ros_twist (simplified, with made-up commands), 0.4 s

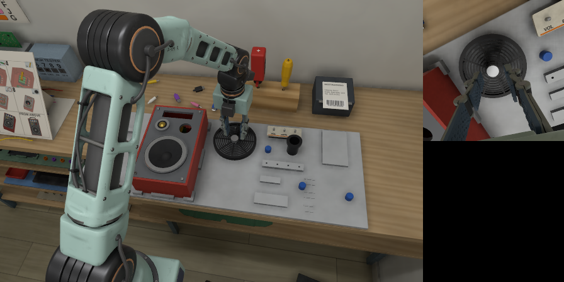R 524 -163 73, -1 0 -100, -19 -98 0, 40. Base. Camera -47 -259 862, 55 17 -82, 17 -98 -9

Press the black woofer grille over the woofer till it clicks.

twist: {linear: {x: -0.001, y: 0.003, z: -0.018}, angular: {x: 0.00, y: 0.00, z: 0.00}}
gripper: {position: 0.040}
cmd_vel: {linear: {x: 0.000, y: 0.000}, angular: {z: 0.000}}
